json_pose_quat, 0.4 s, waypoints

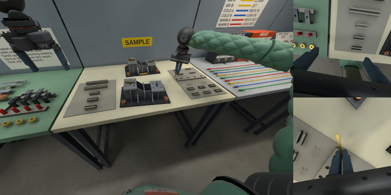R 715 -316 73, 0 0 -100, 62 79 0, 5. L 572 311 214, 0 0 -100, -4 -100 0, 110. Camera 143 -13 389, 73 -12 -67, -16 -99 0
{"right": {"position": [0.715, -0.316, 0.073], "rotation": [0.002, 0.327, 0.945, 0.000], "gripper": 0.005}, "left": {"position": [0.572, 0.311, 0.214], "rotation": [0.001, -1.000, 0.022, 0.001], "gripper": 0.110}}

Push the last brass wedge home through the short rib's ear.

{"right": {"position": [0.644, -0.240, 0.093], "rotation": [-0.002, 0.523, 0.852, -0.003], "gripper": 0.000}}
